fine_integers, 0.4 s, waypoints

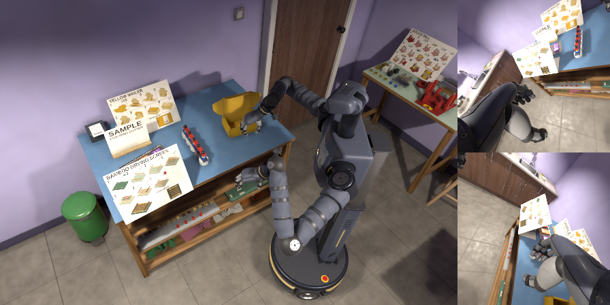R 456 -166 1200, 0 0 -100, 97 26 0, 40, tips 15 19 125, 21 74 125, 4 74 125, -12 75 122, -27 77 109. L 454 175 1202, 1 1 -100, -97 26 -1, 69, tips 15 -5 124, 20 -89 125, 4 -89 125, -13 -90 122, -27 -89 109. Base. Camera 480 1072 2397, 5 -67 -74, -100 -8 0
45636,-16555,120023,19082,24953,13,4000,1502,1896,12450,2063,7387,12550,401,7407,12514,-1214,7456,12156,-2745,7716,10886,45378,17487,120180,-19095,24839,-1,6888,1508,-510,12445,2050,-8914,12526,375,-8882,12537,-1265,-8972,12167,-2701,-8873,10929,0,0,0

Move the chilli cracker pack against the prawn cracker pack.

45735,-16379,120016,19081,24961,-5,4000,1541,1896,12419,2061,7403,12552,406,7358,12529,-1211,7460,12152,-2739,7721,10883,45458,17576,120148,-19104,24852,2,6887,1496,-431,12414,2055,-8912,12529,381,-8957,12591,-1227,-8900,12149,-2773,-9161,10821,11660,478,814
